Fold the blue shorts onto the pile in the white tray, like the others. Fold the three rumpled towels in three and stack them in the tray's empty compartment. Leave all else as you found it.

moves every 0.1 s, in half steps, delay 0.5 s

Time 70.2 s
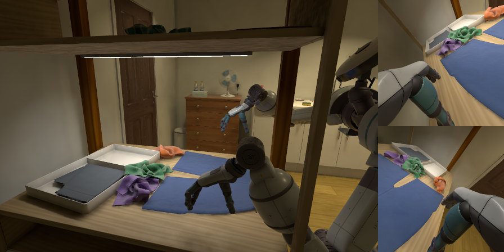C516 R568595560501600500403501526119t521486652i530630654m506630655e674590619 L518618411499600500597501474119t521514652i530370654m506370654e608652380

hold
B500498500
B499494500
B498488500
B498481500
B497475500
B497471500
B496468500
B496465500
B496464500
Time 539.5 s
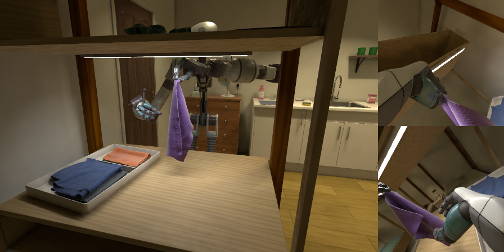C516 R450569556587524456455500411044t521526653i530590654m506591655e415605708 L483515525442558443563577514000t521454654i531439654m506441654e638513599

hold
hold
hold
hold
hold
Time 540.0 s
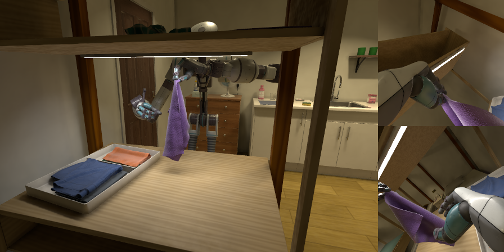C516 R450569556587524456455500411044t521526653i530590654m506591655e415605708 L483515525442558443563577514000t521454654i531439654m506441654e638513599

hold
hold
hold
hold
hold
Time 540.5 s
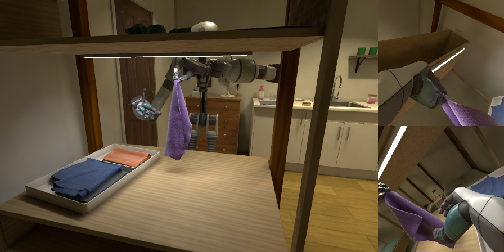C516 R450569556587524456455500411044t521526653i530590654m506591655e415605708 L483515525442558443563577514000t521454654i531439654m506441654e638513599

hold
hold
hold
hold
hold
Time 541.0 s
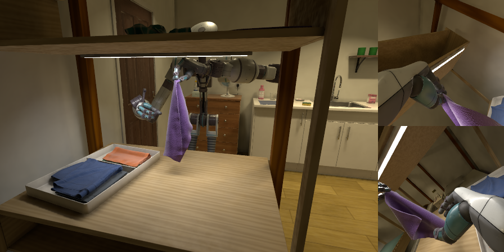C516 R450569556587524456455500411044t521526653i530590654m506591655e415605708 L483515525442558443563577514000t521454654i531439654m506441654e638513599

hold
hold
hold
hold
hold
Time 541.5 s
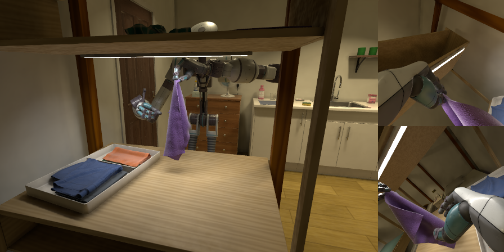C516 R450569556587524456455500411044t521526653i530590654m506591655e415605708 L483515525442558443563577514000t521454654i531439654m506441654e638513599

hold
hold
hold
hold
hold
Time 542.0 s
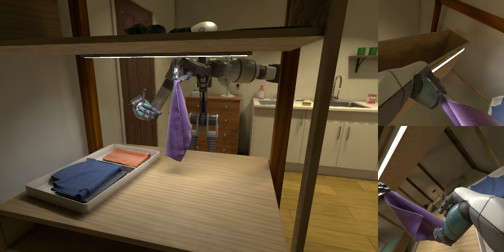C516 R450569556587524456455500411044t521526653i530590654m506591655e415605708 L483515525442558443563577514000t521454654i531439654m506441654e638513599

hold
hold
hold
hold
hold
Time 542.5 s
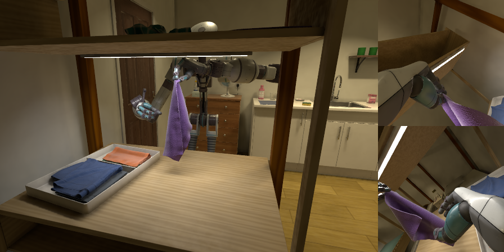C516 R450569556587524456455500411044t521526653i530590654m506591655e415605708 L483515525442558443563577514000t521454654i531439654m506441654e638513599

hold
hold
hold
hold
hold
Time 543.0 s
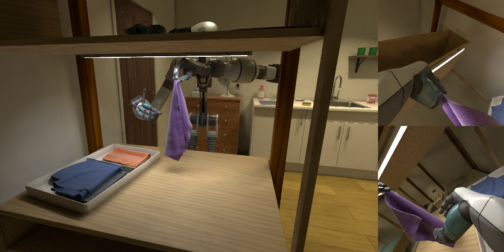C516 R450569556587524456455500411044t521526653i530590654m506591655e415605708 L483515525442558443563577514000t521454654i531439654m506441654e638513599

hold
hold
hold
hold
hold
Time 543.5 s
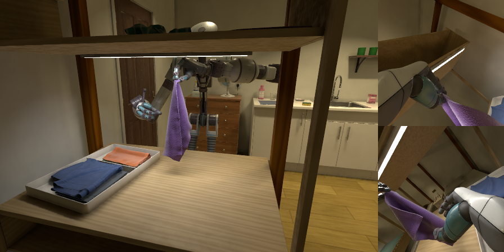C516 R450569556587524456455500411044t521526653i530590654m506591655e415605708 L483515525442558443563577514000t521454654i531439654m506441654e638513599

hold
hold
hold
hold
hold
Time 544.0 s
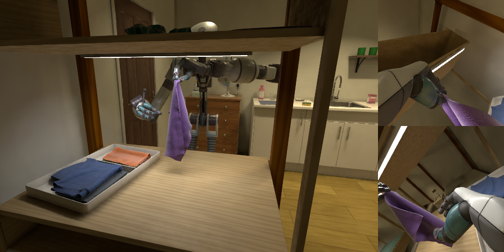C516 R450569556587524456455500411044t521526653i530590654m506591655e415605708 L483515525442558443563577514000t521454654i531439654m506441654e638513599

hold
hold
hold
hold
hold
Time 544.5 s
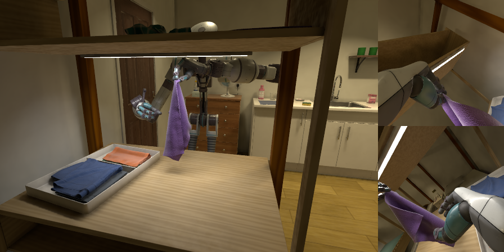C516 R450569556587524456455500411044t521526653i530590654m506591655e415605708 L483515525442558443563577514000t521454654i531439654m506441654e638513599

hold
hold
hold
hold
hold
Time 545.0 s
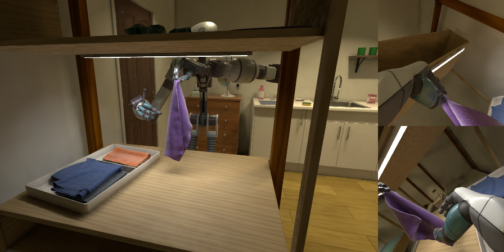C516 R450569556587524456455500411044t521526653i530590654m506591655e415605708 L483515525442558443563577514000t521454654i531439654m506441654e638513599

hold
hold
hold
hold
hold
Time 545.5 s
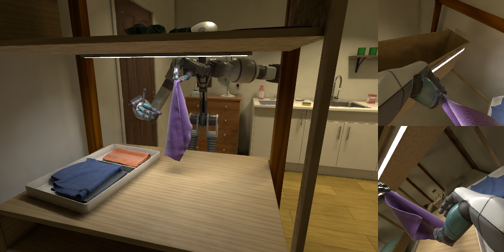C516 R450569556587524456455500411044t521526653i530590654m506591655e415605708 L483515525442558443563577514000t521454654i531439654m506441654e638513599

hold
hold
hold
hold
hold
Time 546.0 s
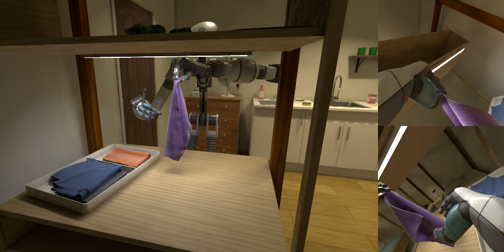C516 R450569556587524456455500411044t521526653i530590654m506591655e415605708 L483515525442558443563577514000t521454654i531439654m506441654e638513599

hold
hold
hold
hold
hold
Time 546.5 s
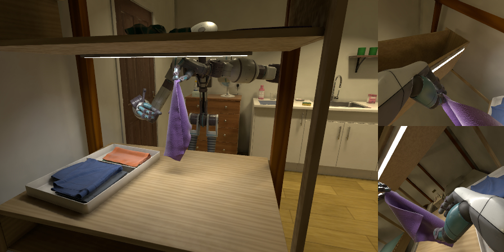C516 R450569556587524456455500411044t521526653i530590654m506591655e415605708 L483515525442558443563577514000t521454654i531439654m506441654e638513599

hold
hold
hold
hold
hold
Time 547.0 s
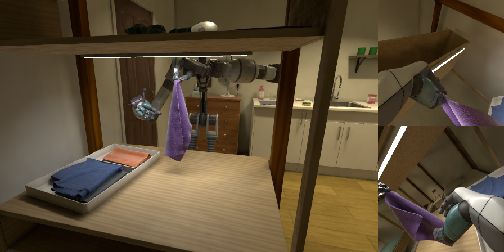C516 R450569556587524456455500411044t521526653i530590654m506591655e415605708 L483515525442558443563577514000t521454654i531439654m506441654e638513599

hold
hold
hold
hold
hold
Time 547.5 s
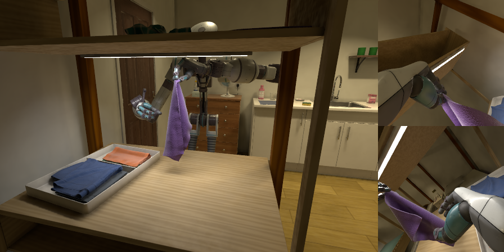C516 R450569556587524456455500411044t521526653i530590654m506591655e415605708 L483515525442558443563577514000t521454654i531439654m506441654e638513599

hold
hold
hold
hold
hold
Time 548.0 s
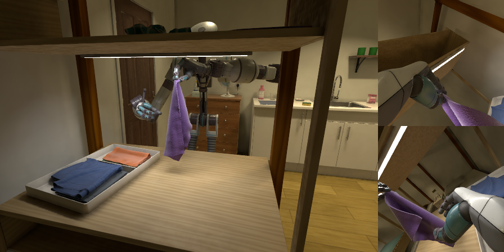C516 R450569556587524456455500411044t521526653i530590654m506591655e415605708 L483515525442558443563577514000t521454654i531439654m506441654e638513599

hold
hold
hold
hold
hold
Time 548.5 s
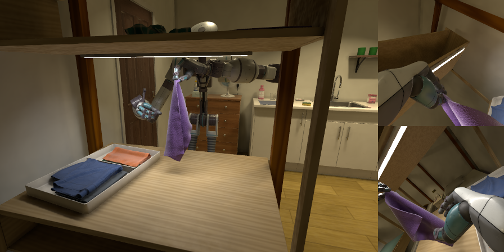C516 R450569556587524456455500411044t521526653i530590654m506591655e415605708 L483515525442558443563577514000t521454654i531439654m506441654e638513599

hold
hold
hold
hold
hold
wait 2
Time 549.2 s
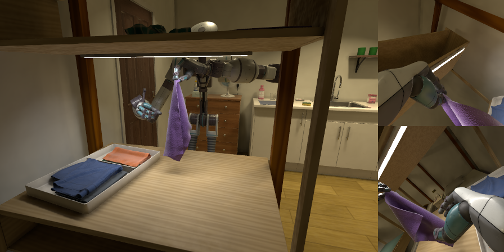C516 R450569556587524456455500411044t521526653i530590654m506591655e415605708 L483515525442558443563577514000t521454654i531439654m506441654e638513599

hold
hold
hold
R515480478501488504500
R531460457502476511500
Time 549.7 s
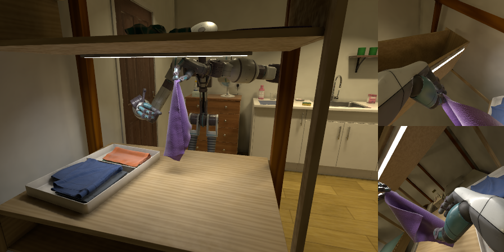C516 R450569556587524456455500411044t521526653i530590654m506591655e415605708 L483515525442558443563577514000t521454654i531439654m506441654e638513599

R536446445504472513500
R536454445504472513500
R536452448504472513500
R537452452504474513500
R540472466502482509500
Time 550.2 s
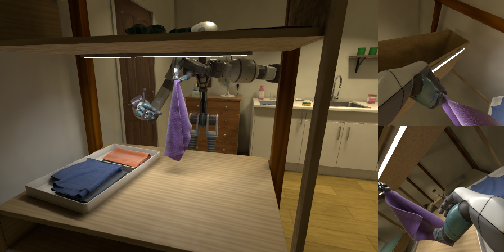C516 R451568555588525459458500409044t521526653i530590654m506591655e414604706 L483515525442558443563577514000t521454654i531439654m506441654e638513599

R543500482
R544518492
R544516495
R546514493
R543516493
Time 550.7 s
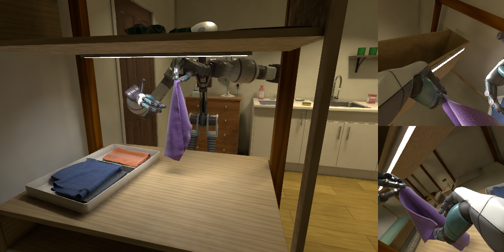C516 R461556542592536483482499402044t521526653i530590654m506591655e409590679 L483515525442558443563577514000t521454654i531439654m506441654e638513599

R526512495
hold
hold
hold
hold
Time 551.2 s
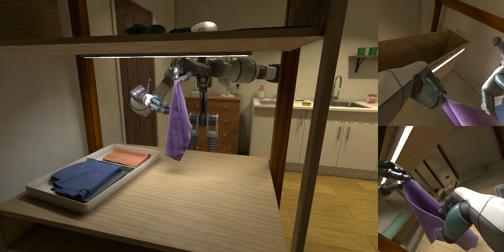C516 R472558539592538486485500401044t521526653i530590654m506591655e414590674 L483515525442558443563577514000t521454654i531439654m506441654e638513599

hold
hold
hold
hold
hold
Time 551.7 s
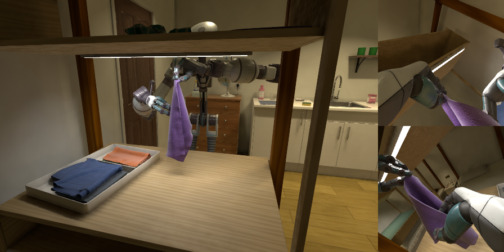C516 R475560538592538486485500401044t521526653i530590654m506591655e416591674 L483515525442558443563577514000t521454654i531439654m506441654e638513599

hold
hold
hold
hold
hold
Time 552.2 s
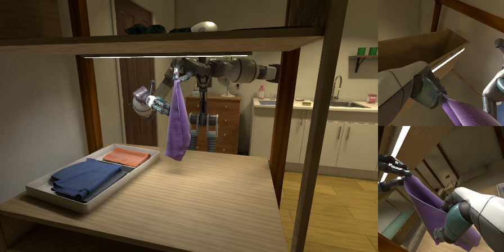C516 R476560538592538486485500401044t521526653i530590654m506591655e416591674 L483515525442558443563577514000t521454654i531439654m506441654e638513599

hold
hold
hold
hold
hold
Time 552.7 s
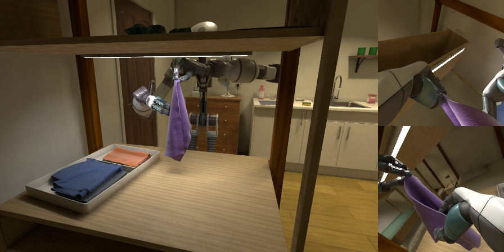C516 R476560538592538486485500401044t521526653i530590654m506591655e416591674 L483515525442558443563577514000t521454654i531439654m506441654e638513599

hold
hold
hold
hold
hold
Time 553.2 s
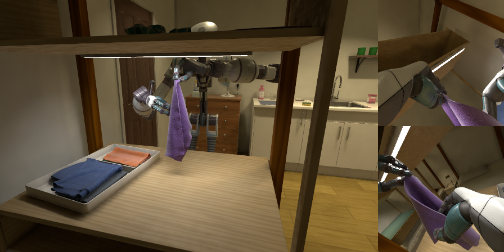C516 R476560538592538486485500401044t521526653i530590654m506591655e416591674 L483515525442558443563577514000t521454654i531439654m506441654e638513599

hold
hold
hold
hold
hold
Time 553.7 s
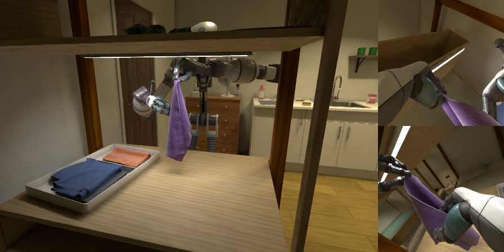C516 R476560538592538486485500401044t521526653i530590654m506591655e416591674 L483515525442558443563577514000t521454654i531439654m506441654e638513599

hold
hold
hold
hold
hold
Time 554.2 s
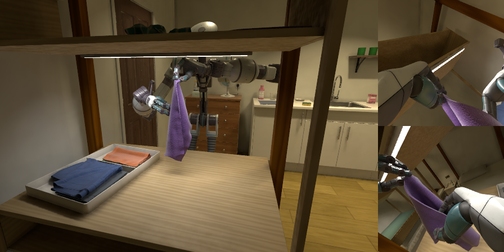C516 R476560538592538486485500401044t521526653i530590654m506591655e416591674 L483515525442558443563577514000t521454654i531439654m506441654e638513599

hold
hold
hold
hold
hold
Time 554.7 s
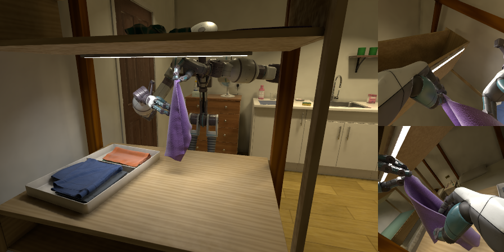C516 R476560538592538486485500401044t521526653i530590654m506591655e416591674 L483515525442558443563577514000t521454654i531439654m506441654e638513599

hold
hold
hold
hold
hold
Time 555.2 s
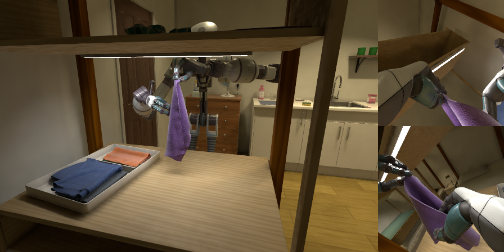C516 R476560538592538486485500401044t521526653i530590654m506591655e416591674 L483515525442558443563577514000t521454654i531439654m506441654e638513599

hold
hold
hold
hold
hold
hold
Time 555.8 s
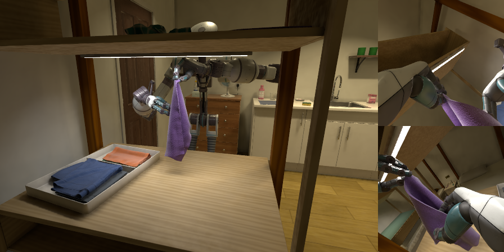C516 R476560538592538486485500401044t521526653i530590654m506591655e416591674 L483515525442558443563577514000t521454654i531439654m506441654e638513599

hold
hold
hold
hold
Rt500502500m500499500
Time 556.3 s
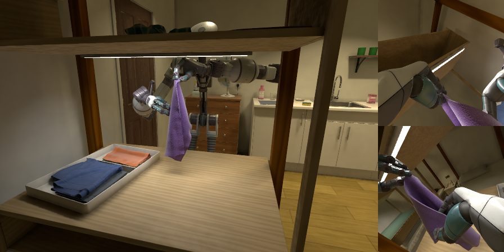C516 R476560538592538486485500401044t521526653i530590654m506591655e416591674 L483515525442558443563577514000t521454654i531439654m506441654e638513599

Rt500505500i500497500m500495500
Rt500505500i500496500
Rt500505500m500495500
Rt500504500i500496500m500495500
Rt500504500i500496500m500495500
Rt500504500m500495500
Rt500504500i500496500m500495500
Rt500504500m500495500
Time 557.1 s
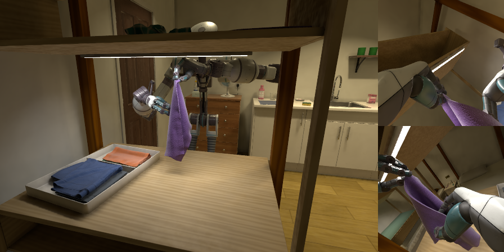C516 R476560538592538486485500401035t521531653i530587654m506586655e416591674 L483515525442558443563577514000t521454654i531439654m506441654e638513599

Rt500504500i500496500m500495500
Rt500504500i500496500m500495500
Rt500504500i500496500m500494500
Rt500504500i500496500m500494500
Rt500504500i500496500m500494500
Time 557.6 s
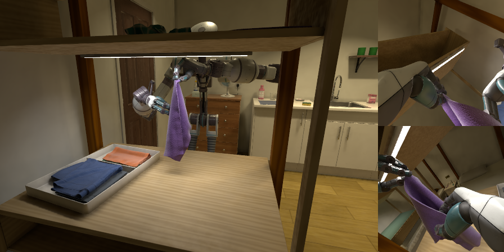C516 R476560538592538486485500401024t521536653i529582654m506579655e416591674 L483515525442558443563577514000t521454654i531439654m506441654e638513599

Rt500504500i500496500m500494499
Rt500504500i500496500m500494499
Rt500504500i500496500m500495500
Rt500505500i500496500m500495500
Rt500506500i500495500
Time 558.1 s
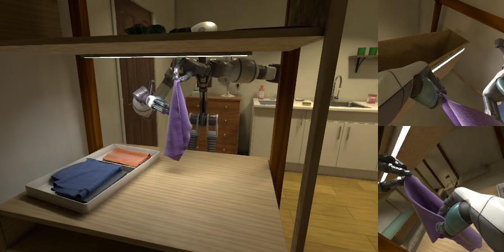C516 R476560538592538486485500401009t522543653i529575654m506569655e416591674 L483515525442558443563577514000t521454654i531439654m506441654e638513599

Rt500503499i500495500
Ri500494500m500497499
Ri500493499
Ri500492499
Rt501515496i500492497m501495497
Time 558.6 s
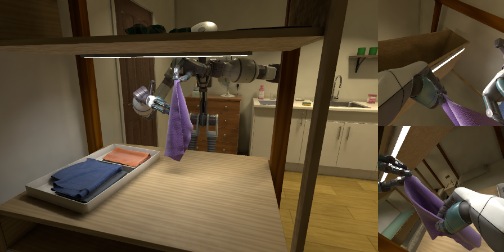C516 R476560538592538486485500401002t521545654i529570655m506564656e416591674 L483515525442558443563577514000t521454654i531439654m506441654e638513599

Rt502527491i499486493m501491495
Rt504538484i499479489m501487493
Rt504537484
hold
hold
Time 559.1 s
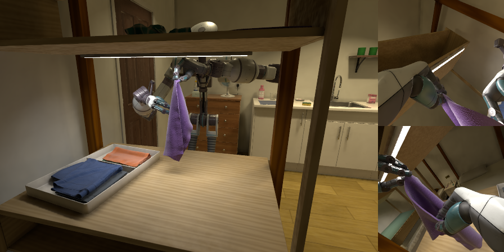C516 R476560538592538486485500401001t521543654i530565655m506563656e416591674 L483515525442558443563577514000t521454654i531439654m506441654e638513599

hold
hold
hold
hold
hold
